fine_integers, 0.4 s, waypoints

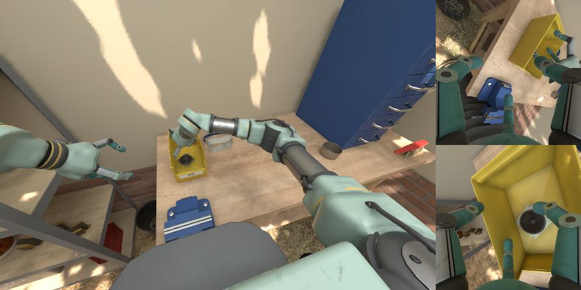R 634 11 123, 50 27 -82, -67 -48 -56, 88, tips 0 -52 147, 45 26 146, -45 26 146. L 469 202 231, 39 -37 -84, 83 -27 50, 92, tips 0 54 146, 46 -27 147, -47 -27 147. Camera 106 -22 601, 69 -21 -69, -28 -96 0
63446,1133,12305,-22993,12178,-4413,8804,0,-5199,14679,4498,2614,14632,-4510,2598,14633,46937,20193,23065,21369,14542,1564,9178,0,5428,14631,4650,-2669,14668,-4672,-2663,14681

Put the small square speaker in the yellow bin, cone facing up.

60251,-31,19930,-23002,12193,-4386,8766,0,-5244,14670,4470,2586,14631,-4565,2658,14633,46927,20217,23059,21367,14544,1564,9220,0,5480,14654,4676,-2695,14669,-4678,-2658,14602
